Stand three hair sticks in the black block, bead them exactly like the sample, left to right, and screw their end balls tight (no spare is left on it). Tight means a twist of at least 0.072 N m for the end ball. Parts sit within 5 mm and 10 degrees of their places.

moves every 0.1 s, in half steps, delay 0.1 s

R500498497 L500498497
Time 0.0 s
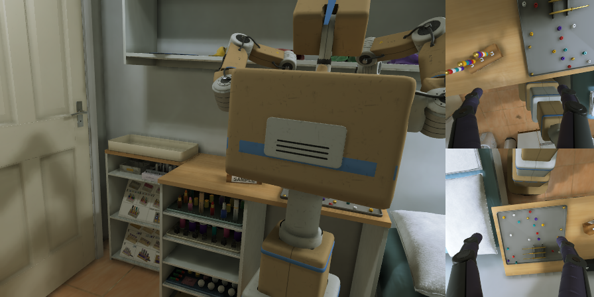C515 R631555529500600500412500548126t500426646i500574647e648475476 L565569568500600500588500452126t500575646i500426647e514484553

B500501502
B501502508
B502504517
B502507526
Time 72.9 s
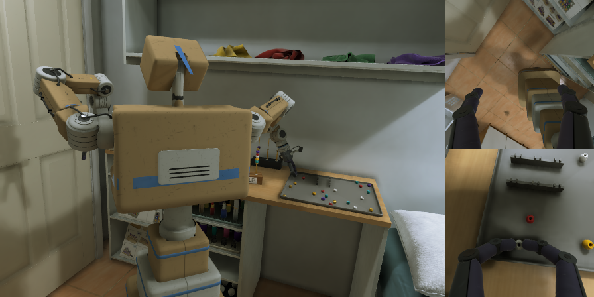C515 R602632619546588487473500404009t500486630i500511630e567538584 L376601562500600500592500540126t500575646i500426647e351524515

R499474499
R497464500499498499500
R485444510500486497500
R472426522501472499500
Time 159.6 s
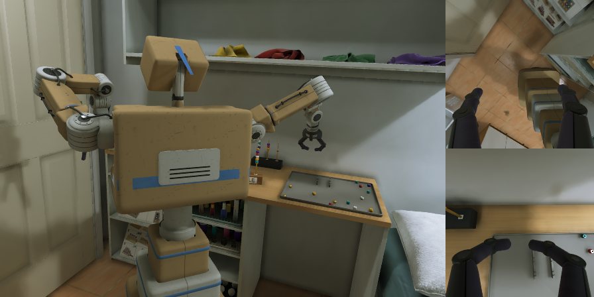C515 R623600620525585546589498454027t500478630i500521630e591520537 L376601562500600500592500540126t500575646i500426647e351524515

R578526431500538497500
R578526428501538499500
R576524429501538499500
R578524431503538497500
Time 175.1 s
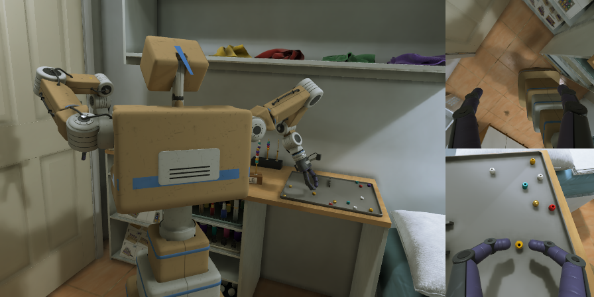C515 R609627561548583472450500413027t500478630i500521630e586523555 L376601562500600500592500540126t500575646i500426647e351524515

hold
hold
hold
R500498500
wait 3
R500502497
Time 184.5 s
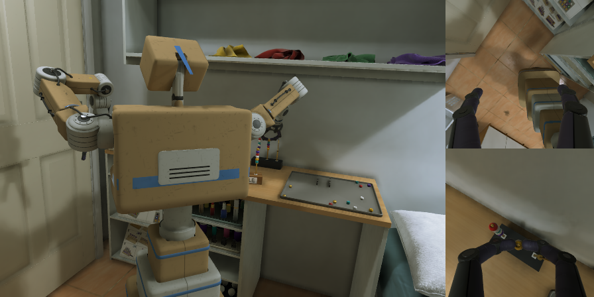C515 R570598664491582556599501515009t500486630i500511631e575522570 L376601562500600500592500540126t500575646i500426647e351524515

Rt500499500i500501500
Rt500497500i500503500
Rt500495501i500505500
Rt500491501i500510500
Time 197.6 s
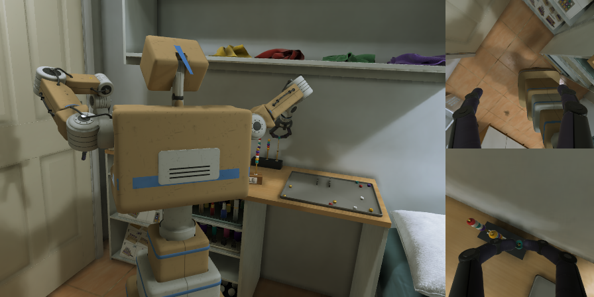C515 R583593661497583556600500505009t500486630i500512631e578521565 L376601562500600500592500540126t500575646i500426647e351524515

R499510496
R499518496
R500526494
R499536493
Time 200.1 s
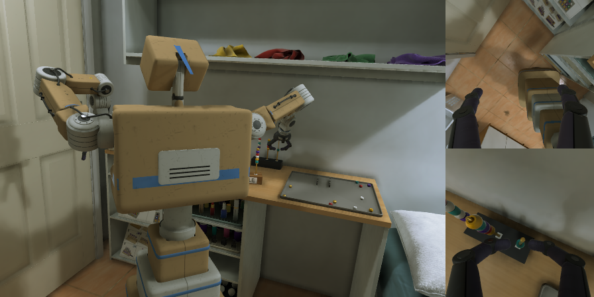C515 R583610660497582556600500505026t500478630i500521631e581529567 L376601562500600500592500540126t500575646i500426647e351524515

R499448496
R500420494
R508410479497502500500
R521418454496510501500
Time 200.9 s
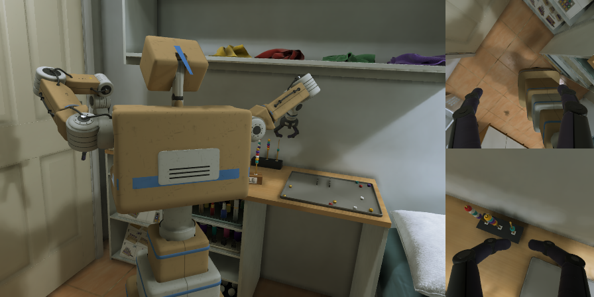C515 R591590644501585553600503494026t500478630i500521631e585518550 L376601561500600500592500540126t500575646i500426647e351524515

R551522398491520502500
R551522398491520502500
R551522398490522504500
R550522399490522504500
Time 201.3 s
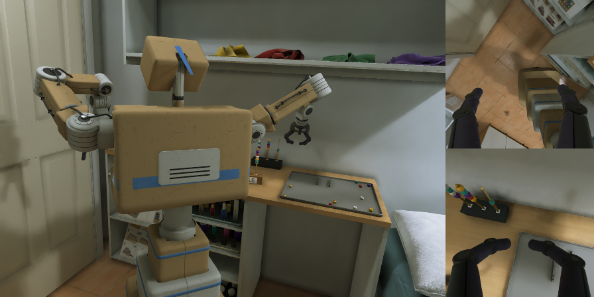C515 R603595624507588548598504479026t500478630i500521631e589517535 L376601561500600500592500540126t500575646i500426647e351524515

R550522402490520504500
R550520402490520504500
R551520401491522505500
R550522399491522505500
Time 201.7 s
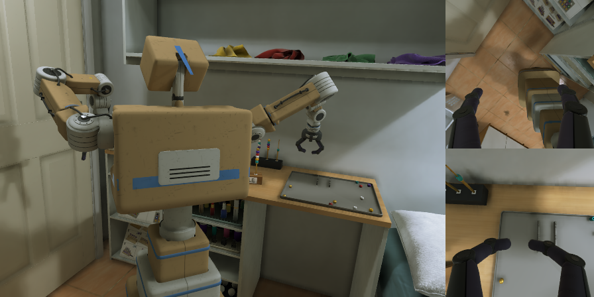C515 R613600603511591541593505464026t500478630i500521631e589516523 L376601562500600500592500540126t500575646i500426647e351524515

R550522402491520502500
R550522402491520502500
R551520401490522504500
R551520401490522504500e499510466
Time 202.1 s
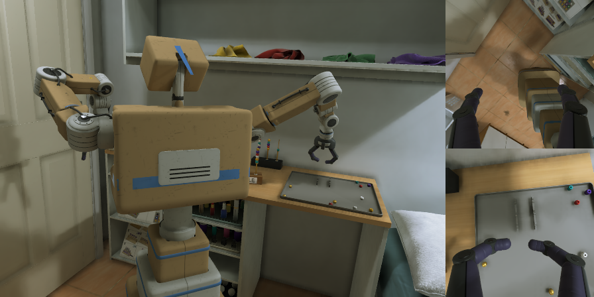C515 R624605583514593534586505450026t500478630i500521631e588516514 L376601561500600500592500540126t500575646i500426647e351524515

R550520402493522504500
R551522401493522504500
R551520401491520502500
R550520402491520502500
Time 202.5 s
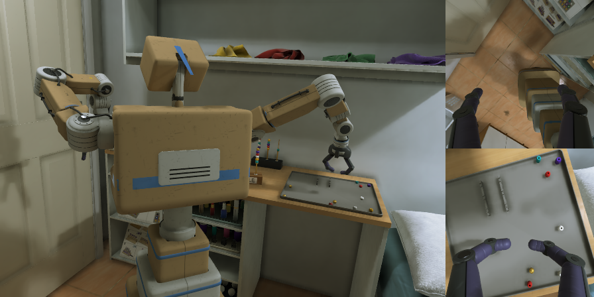C515 R635610562515595526577505437026t500478630i500521631e588519507 L376601561500600500592500540126t500575646i500426647e351524515

R550520402490522504500
R548520404490522504500
R548524404491520502500
R548528404494518502500
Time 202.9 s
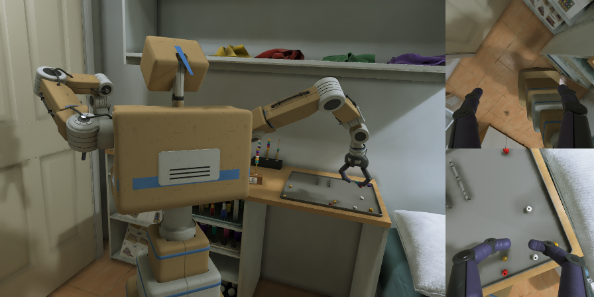C515 R646615542516597518567503425026t500478630i500521631e589522505 L376601562500600500592500540126t500575646i500426647e351524515

R543532416494516502500
R531538438493514501500
R519538461494510500500
R508530482497506500500
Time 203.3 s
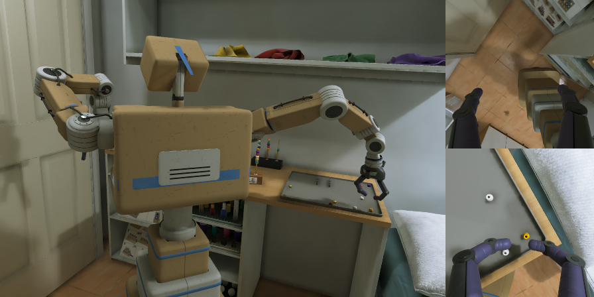C515 R654623526516598512558501419026t500478630i500521631e593530505 L376601561500600500592500540126t500575646i500426647e351524515

R502516493
R499506499
R499500499
hold
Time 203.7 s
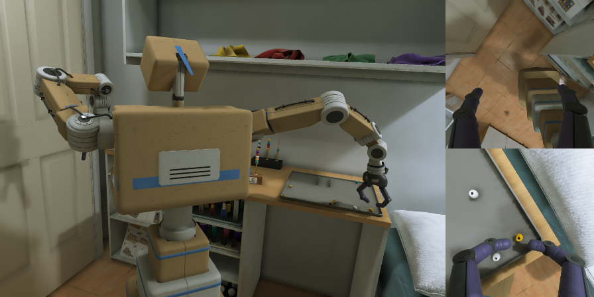C515 R655627525516598511557500418026t500478630i500521631e594531505 L376601561500600500592500540126t500575646i500426647e351524515

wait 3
R500498500
hold
R499498499
hold
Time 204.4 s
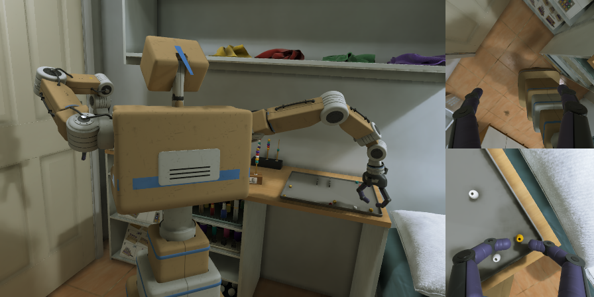C515 R655627526516598511557500418026t500478630i500521631e594531506 L376601562500600500592500540126t500575646i500426647e351524515

hold
R499504499t500501500i500499500
R499510499t500503499i500496499
R499516499t500501500i500499500
R499520499t500502499i500497499
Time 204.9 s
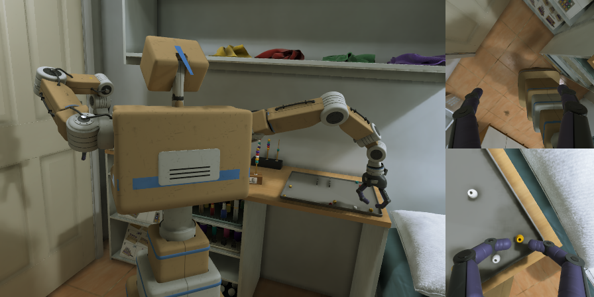C515 R655629526516598511557500418023t500480630i500519630e594533506 L376601561500600500592500540126t500575646i500426647e351524515

R499520499t500499500i500500501
R499516499t500501499i500497499
R497510497t500500501i500501500
R499504496
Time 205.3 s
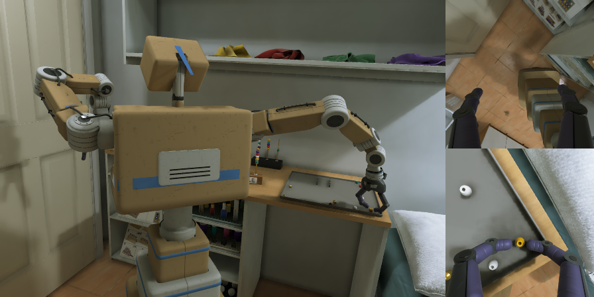C515 R655633526516598511557500418021t500480629i500518630e595536506 L376601561500600500592500540126t500575646i500426647e351524515

hold
R499498499
Rt500505500i500496501
hold
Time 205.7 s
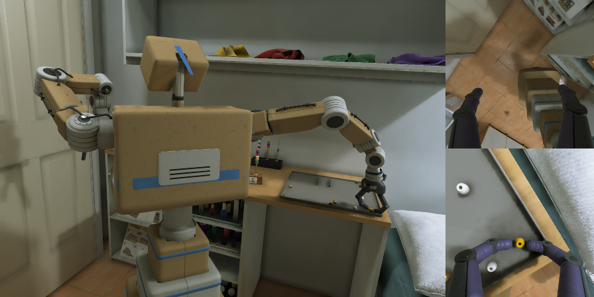C515 R655634526516598511557500418020t500481630i500518630e595536506 L376601561500600500592500540126t500575646i500426647e351524515

Rt500505500
Rt500504500i500495500
Rt500499499i500499499
Rt500500498i500496497
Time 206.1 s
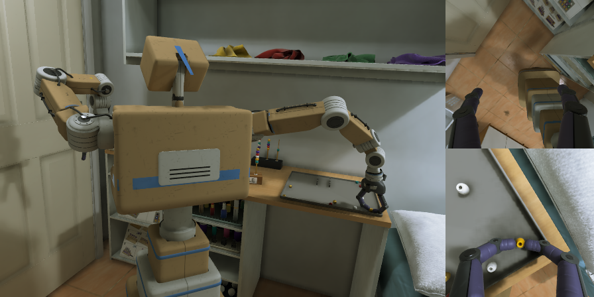C515 R655634526516598511557500418012t500486631i500514631e595536506 L376601561500600500592500540126t500575646i500426647e351524515

Rt500502497i500493496
Rt500504497i500493496
Rt500505498i500493497
Ri500494498
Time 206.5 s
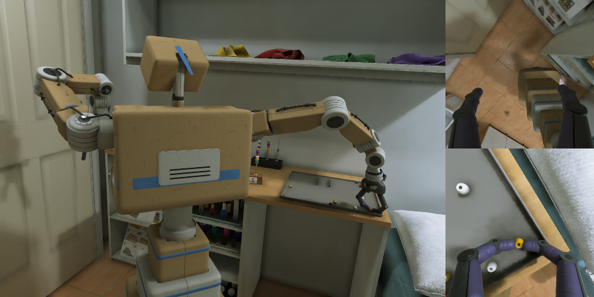C515 R655634526516598511557500418010t500485629i500512629e595536506 L376601561500600500592500540126t500575646i500426647e351524515

hold
Ri500493497
Rt500505498
hold
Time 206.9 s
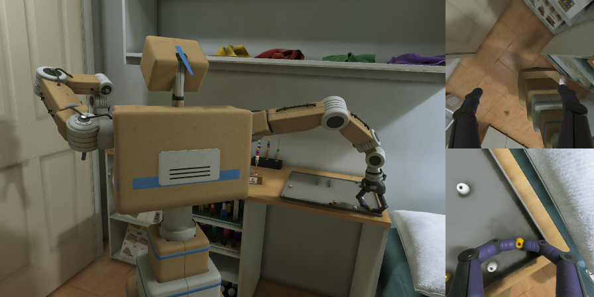C515 R655634526516598511557500418010t500486629i500512630e595536506 L376601561500600500592500540126t500575646i500426647e351524515

R499496499
R500492497
R500486497
R499480499
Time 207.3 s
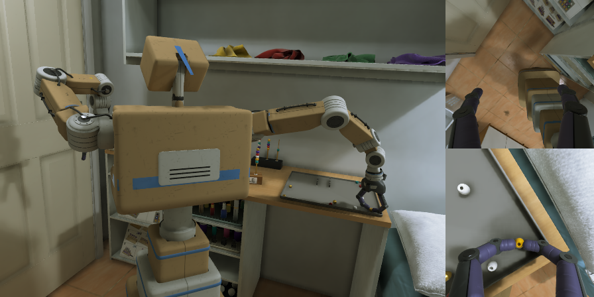C515 R655633526516598511557500418010t500486630i500512630e595535506 L376601561500600500592500540126t500575646i500426647e351524515

R497472500
R496466504500498500500
R484458527500490500500
R468454558500482500500
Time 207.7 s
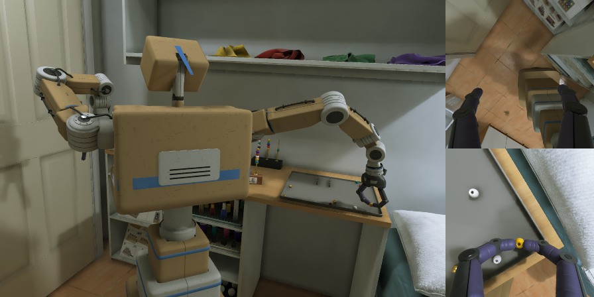C515 R654627528516598511559500419010t500486630i500512630e593530506 L376601561500600500592500540126t500575646i500426647e351524515

R456458580500474500500
R454466587501472501500
R451470592501470501500
R449470591501470501500
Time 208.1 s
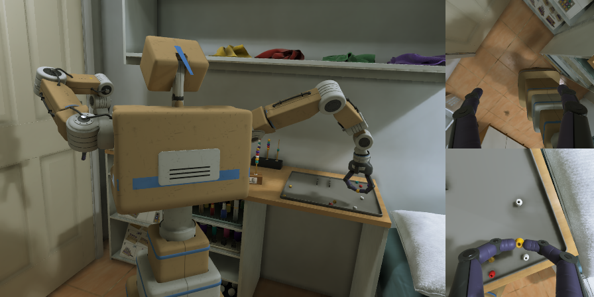C515 R644619547513598514574499432010t500486630i500512630e591521512 L376601562500600500592500540126t500575646i500426647e352524515

R449470591501470501500
R451470592501470501500e497484535
R451470592503470500500
R451470592503470500500
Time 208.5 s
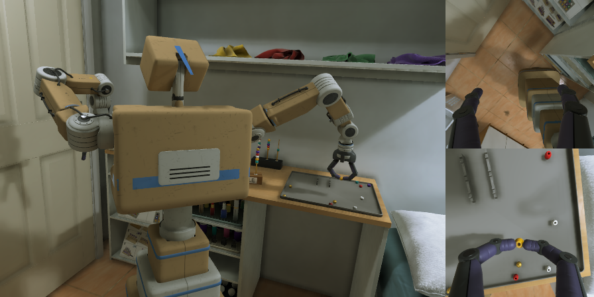C515 R633613566510598517587500450010t500486630i500512630e589517520 L376601562500600500592500540126t500575646i500426647e351524515

R449470591501470501500
R449470591501470501500
R451470592500470500500
R451470589500470500500
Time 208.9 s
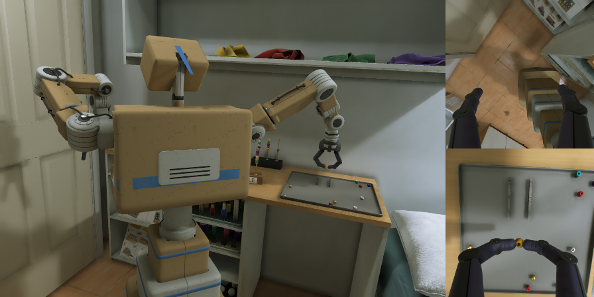C515 R623608586506598518595500470010t500486630i500512630e587514531 L376601562500600500592500540126t500575646i500426647e351524515

R451470589501470501500
R451470592503470500500
R451470592503472500500
R449468593501470501500
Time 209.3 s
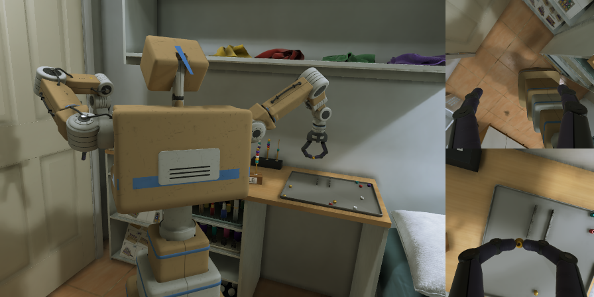C515 R612602606502598519600500491010t500486630i500512630e583512544 L376601562500600500592500540126t500575646i500426647e351524515

R451468592501470501500
R451468592503470500500
R449468591503470500500
R449468591503472500500
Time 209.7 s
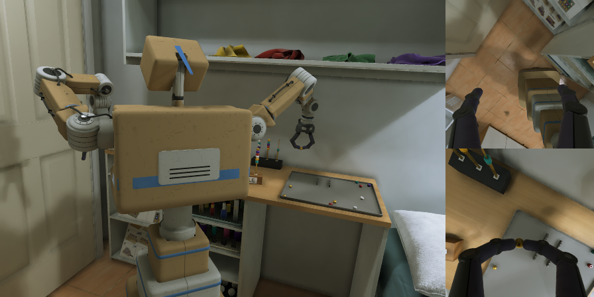C515 R602596626497598519599500513010t500486630i500512630e576513560 L376601562500600500592500540126t500575646i500426647e351524515

R451470592501474499500
R451472592501474499500
R451478589501472501500
R456482580501472501500
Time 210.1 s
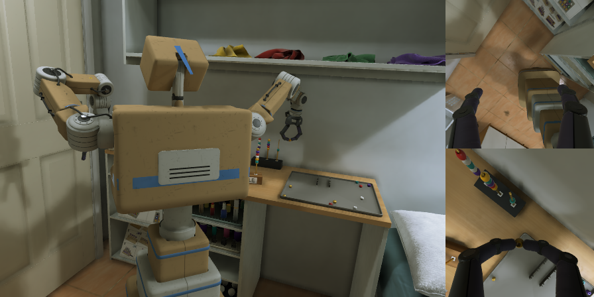C515 R591591646494598518595500532010t500486630i500512630e565519577 L376601562500600500592500540126t500575646i500426647e351524515

R467490556503478500500
R480494534503486500500
R489496515503492500500e498524513
R496500504
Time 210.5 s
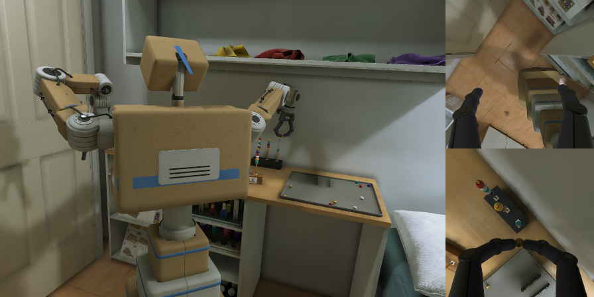C515 R586590655492598517590500544010t500486630i500512630e561528584 L376601562500600500592500540126t500575646i500426647e351524515

R499502499
R500504497
R499502496
hold
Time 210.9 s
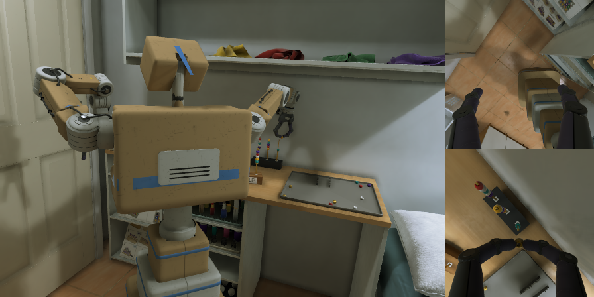C515 R586592656491598518590500544010t500486630i500512630e561528584 L376601562500600500592500540126t500575646i500426647e351524515

hold
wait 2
R498498494
R498496491
hold
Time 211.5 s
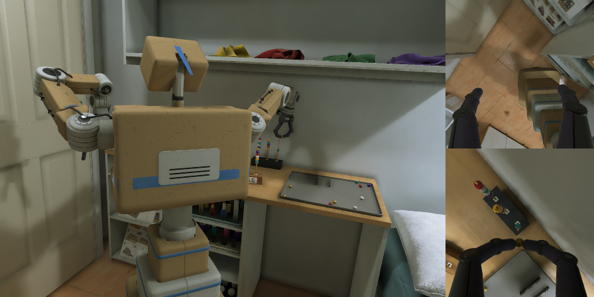C515 R586592655491598518590500544010t500486630i500512630e561527583 L376601562500600500592500540126t500575646i500426647e351524515

hold
hold
R493498501
R490498506
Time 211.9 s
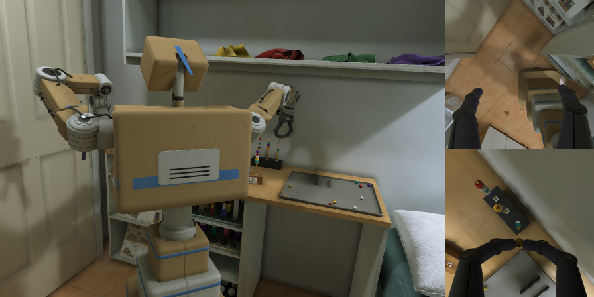C515 R586592655491598518590500544010t500486630i500512630e561528584 L376601562500600500592500540126t500575646i500426647e351524515

R488500511
R489502512
R490502509
R493504504
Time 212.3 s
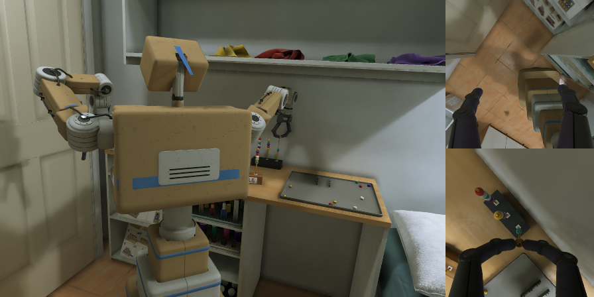C515 R584593659491598517590500544010t500486630i500512630e560532586 L376601562500600500592500540126t500575646i500426647e351524515

R496504498
R497504497
R496506496
R498510494
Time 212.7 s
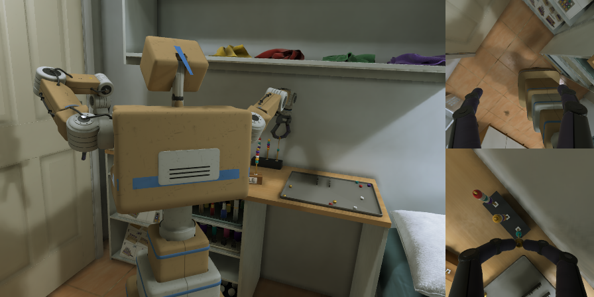C515 R583594659491598518590500544010t500486630i500512630e560533587 L376601562500600500592500540126t500575646i500426647e351524515

R498514494
R496520493
R496530493
R496536493
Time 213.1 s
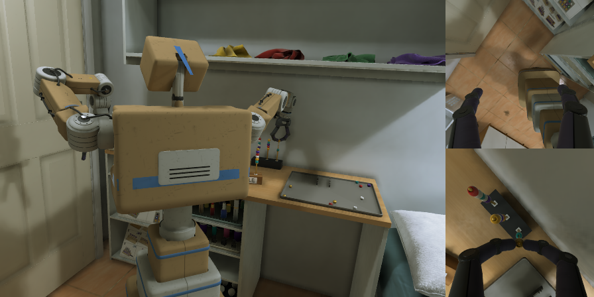C515 R583599659491598518590500544010t500486630i500512630e560534587 L376601562500600500592500540126t500575646i500426647e351524515

R498536494
R498530494
R498520494
R498512494
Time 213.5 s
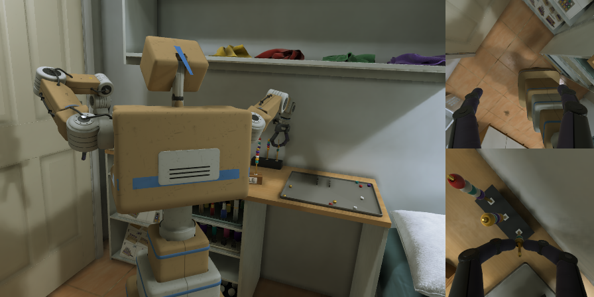C515 R583607659491598517590500544010t500486630i500512630e561535587 L376601562500600500592500540126t500575646i500426647e351524515

hold
hold
hold
hold
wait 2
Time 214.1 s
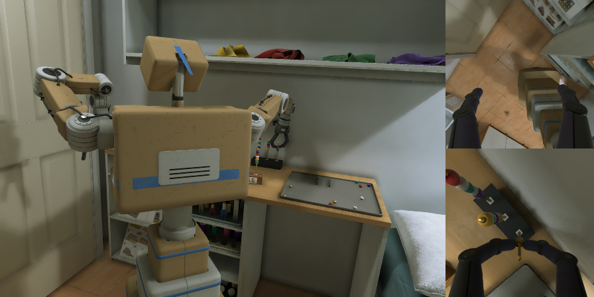C515 R583607659491598518590500544010t500486630i500512630e561535587 L376601562500600500592500540126t500575646i500426647e351524515

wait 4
Rt500504498i500494498
Rt500501499i500498499
Rt500499500i500501500
Rt500497500i500503500
Rt500495501i500505500
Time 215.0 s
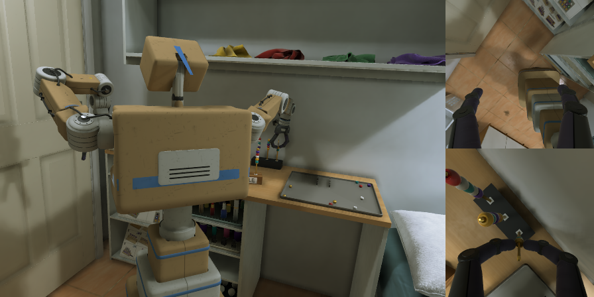C515 R583607659491598518590500544012t500485629i500513630e561535587 L376601562500600500592500540126t500575646i500426647e351524515

Rt500492502i500508500
Rt500495500i500506500
hold
hold
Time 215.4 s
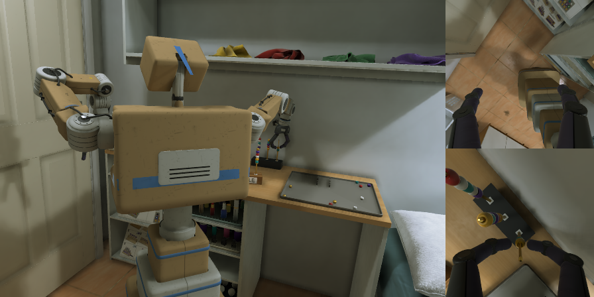C515 R583608659491598518590500544026t500478630i500520630e561535587 L376601562500600500592500540126t500575646i500426647e351524515

hold
hold
R498482494
R498466494
R499438493
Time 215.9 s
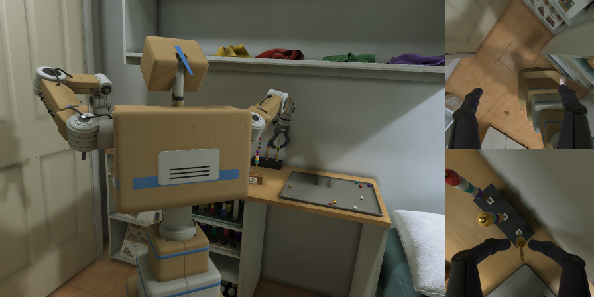C515 R583606659491598518590500544026t500478630i500521630e561534586 L376601562500600500592500540126t500575646i500426647e351524515

R502414487500502500500
R519418464503520497500
R539446439507542493500
R553478418509556492500e523414429
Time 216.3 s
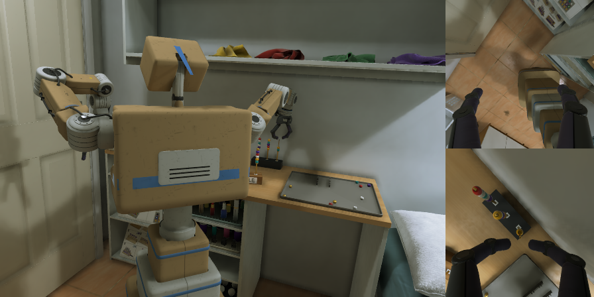C515 R586591655494598520594498535026t500478630i500521630e561520579 L376601562500600500592500540126t500575646i500426647e351524515

R561502409508560491500e532440428
R564518406506558489500
R564522406506556489500
R562524407508556491500
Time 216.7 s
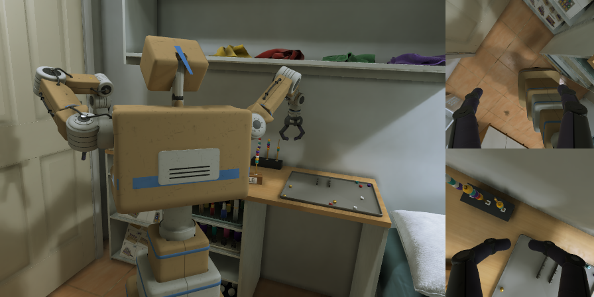C515 R599592637510596526599492494026t500478630i500521630e570509563 L376601561500600500592500540126t500575646i500426647e351524515

R562526407508556491500
R559526410506556492500
R560526411508558491500
R562526410508560491500
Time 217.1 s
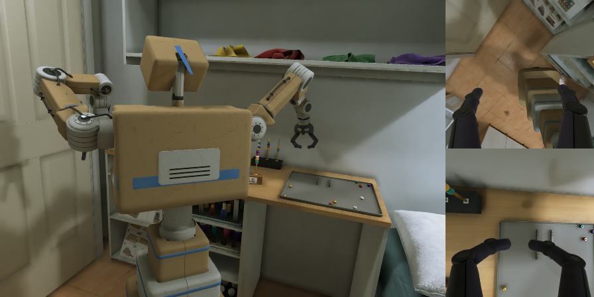C515 R613598618526593525588488454026t500478630i500521630e577508551 L376601561500600500592500540126t500575646i500426647e351524515

R562526410508560491500
R560526411508558491500
R561526409508558491500
R562526410508558491500
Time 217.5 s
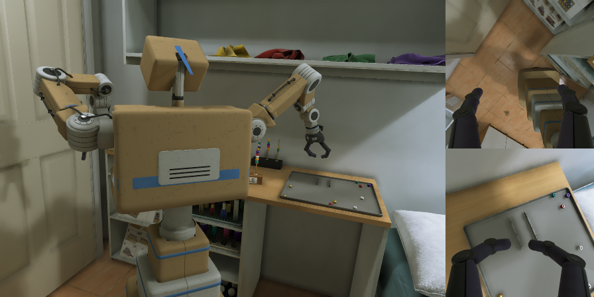C515 R627605600541590516560487421026t500478630i500521630e581510545 L376601562500600500592500540126t500575646i500426647e351524515

R560526411508556491500
R562526410509558489500
R560524411509558489500
R562526410508558491500
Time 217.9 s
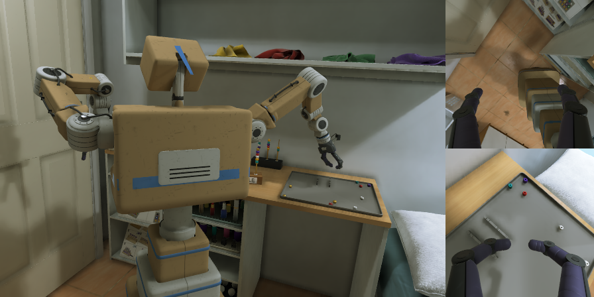C515 R640611581550586502521490403026t500478630i500521630e585514542 L376601562500600500592500540126t500575646i500426647e351524515

R559526413508556491500
R559528413508554491500
R557532417506550492500
R546538432507544493500
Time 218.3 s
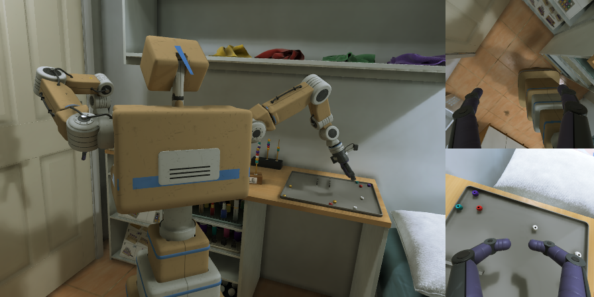C515 R653617563553583486481496402026t500478630i500521630e590521542 L376601562500600500592500540126t500575646i500426647e351524515

R533542452505534493500
R516536475502520496500
R503524489
R499510496
